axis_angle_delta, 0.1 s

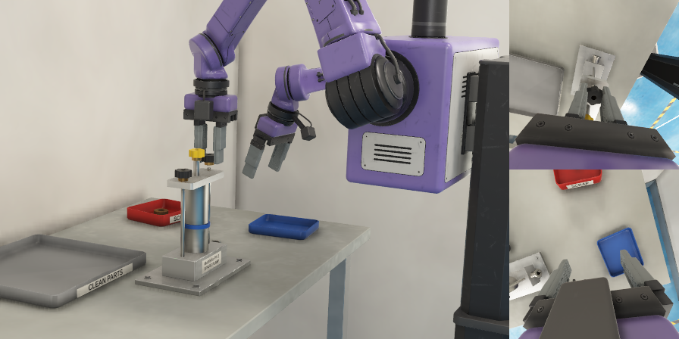R 467 -174 983, 35 -3 -94, -10 -100 0, 94. L 451 80 1047, 0 0 -100, -99 -17 0, 26. Base. Camera -411 1482 1348, 47 -86 -19, -88 -48 3

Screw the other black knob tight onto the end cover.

right position: 0.0 0.0 0.0
left position: 0.0 -0.1 -0.3; gripper: 0.0
base: 0.0 0.0 0.0
